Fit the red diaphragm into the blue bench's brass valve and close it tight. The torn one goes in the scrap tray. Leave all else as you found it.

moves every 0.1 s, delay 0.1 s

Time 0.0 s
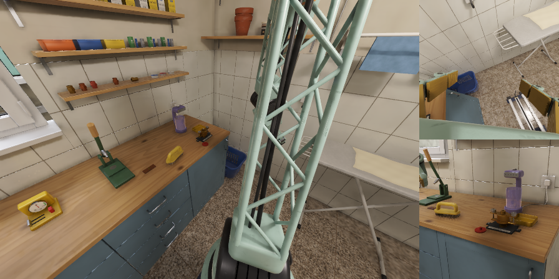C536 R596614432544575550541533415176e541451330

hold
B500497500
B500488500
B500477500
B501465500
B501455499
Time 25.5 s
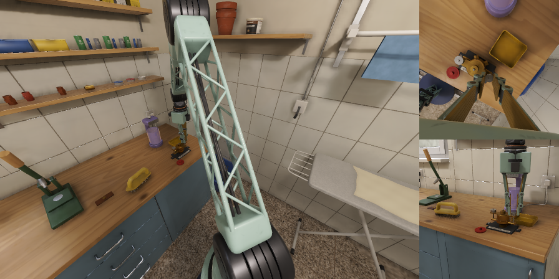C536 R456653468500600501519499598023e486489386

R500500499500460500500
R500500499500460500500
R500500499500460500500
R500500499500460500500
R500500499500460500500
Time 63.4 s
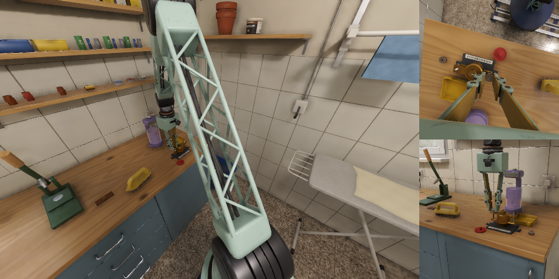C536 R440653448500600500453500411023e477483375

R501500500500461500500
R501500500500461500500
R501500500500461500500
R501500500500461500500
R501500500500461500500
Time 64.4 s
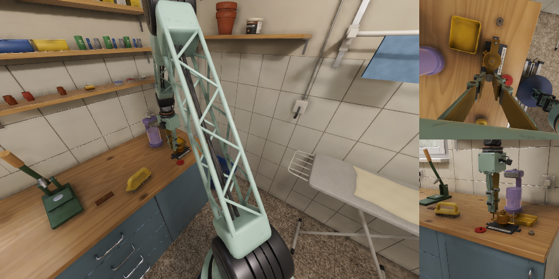C536 R440653448500600500585500447023e477483376

R501500501500459500500
R501500501500462500500
R500500501500467500510
R500500501500478500500
hold
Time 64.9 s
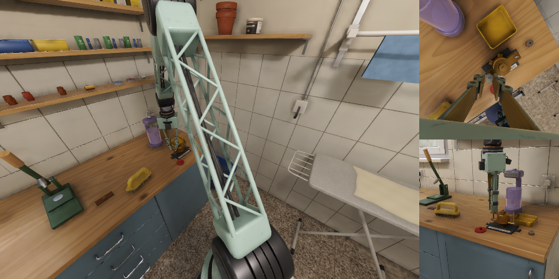C536 R440653448500600500599500511023e477483376

R500500501500499500500
R500500500
hold
hold
R500500500500502500500
R500500500500512500500
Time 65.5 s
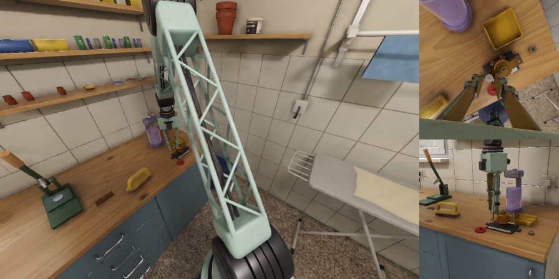C536 R440653448500600500597500524033e477483376

R500500500500524500500
R500500500500533500500
R500500500500537500500
R500500500500540500500
R500500500500541500500
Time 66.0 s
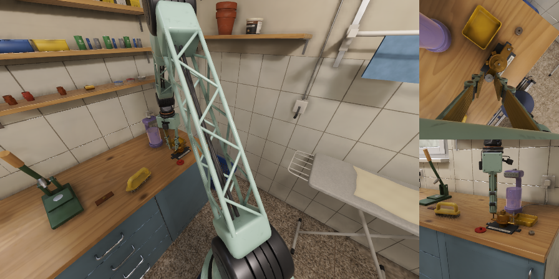C536 R440653448500600500596500471033e477483376

R500500500500541500500
R500500500500540500500
R500500500500539500500
R500500500500539500500
R500500500500539500500
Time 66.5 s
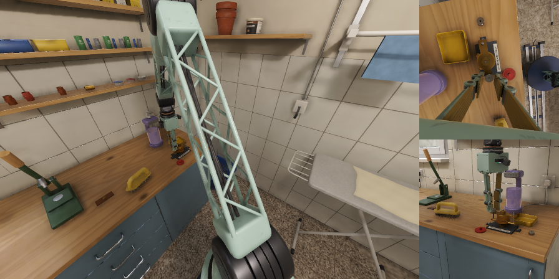C536 R440653448499600500548500413033e477483376

R500500500500540500500
R500500500500539500500
R500500499499539500500
R500500499499539500500
R500500500500539499500
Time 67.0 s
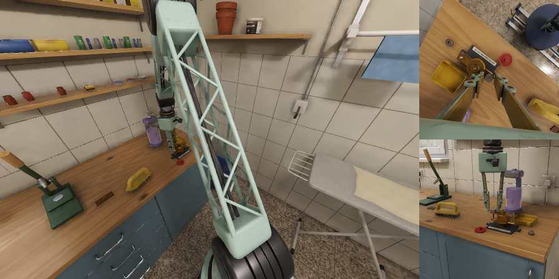C536 R440653448499600500483500401033e477483376

R500500500500539499500
R500500500500539500500
R500500501500540500500
R500500500500540500500
R500500500500539500500
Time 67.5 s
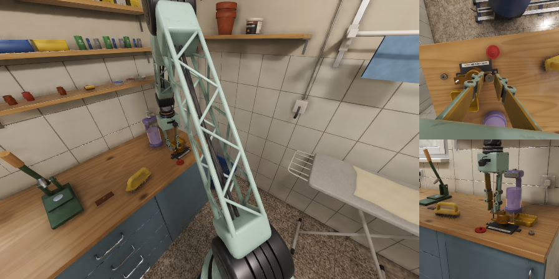C536 R440653448500600500416500446033e477483376

R500500500500539500500
R500500500500539500500
R500500500500539500500
R500499500500539500500
R500500500500539500500
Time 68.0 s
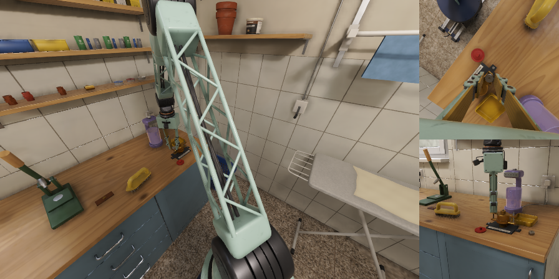C536 R440653448500600500402500518033e477483376

R500500500500539500500
R500500500500540500500
R500500500500540500500
R500500500500539500500
R500500500500539500500
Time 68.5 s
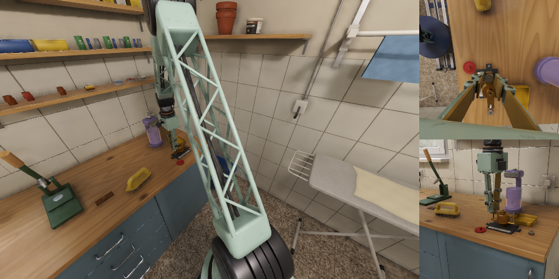C536 R440653448500600500441500581033e477483376

R500500500500539500500
R500500500500539500500
R500500500500540500500
R500500500500540500500
R500500500500536500500
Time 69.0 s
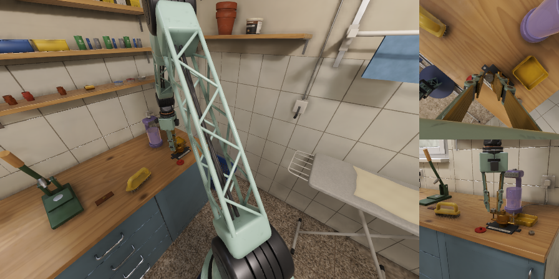C536 R440653448500600500512500599033e477483376

R500500500500529500500
R500500500500521500467
R500500500500512500500
hold
R500500500500501500500
